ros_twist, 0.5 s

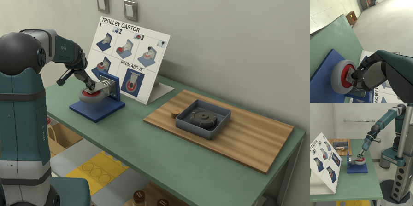R 66 576 982, 41 29 -87, -55 83 2, 30, tips 16 23 124, 21 68 126, 4 68 125. Base. Camera 357 -485 1550, -3 85 -52, 100 4 1

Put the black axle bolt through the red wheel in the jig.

twist: {linear: {x: -0.001, y: 0.001, z: 0.001}, angular: {x: 0.00, y: 0.00, z: 0.00}}
gripper: {position: 0.048}
thumb: {thumb_x: -0.004, thumb_y: -0.057, thumb_z: 0.011}
index: {index_x: 0.001, index_y: 0.047, index_z: 0.008}
middle: {middle_x: -0.001, middle_y: 0.030, middle_z: 0.005}
cmd_vel: {linear: {x: 0.000, y: 0.000}, angular: {z: 0.000}}
